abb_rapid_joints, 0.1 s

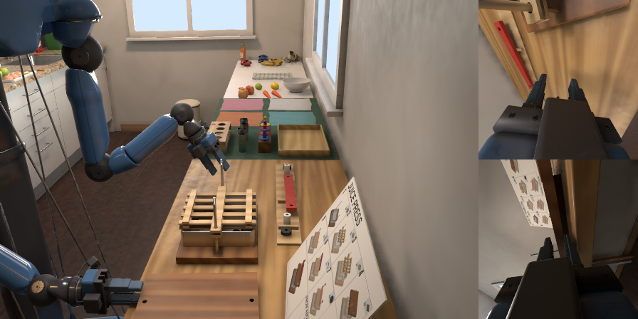R joints -1 -25 97 122 -27 -36, 458 -125 28, 92 40 -3, -3 -1 -100, 25. L joints 35 -7 133 6 -97 -122, 407 415 111, 46 19 -87, -89 4 -46, 46. Torso joints 669. Base. Camera 1020 -752 709, -38 83 -40, 91 41 -3
T_ROB_R: MoveAbsJ [-0.7,-24.7,97.2,122.5,-27.2,-36.4], vmax, fine, tool0;
T_ROB_R: g_MoveTo 25.4;
T_ROB_L: MoveAbsJ [35.0,-6.6,132.6,6.3,-96.7,-122.4], vmax, fine, tool0;
T_ROB_L: g_MoveTo 46.0;
Set_torso [668.5];
Set_base [0.0,0.0,0.0];

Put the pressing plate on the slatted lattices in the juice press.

T_ROB_R: MoveAbsJ [-1.3,-23.9,96.6,122.8,-26.4,-36.5], vmax, fine, tool0;
Set_base [0.1,0.2,0.0];
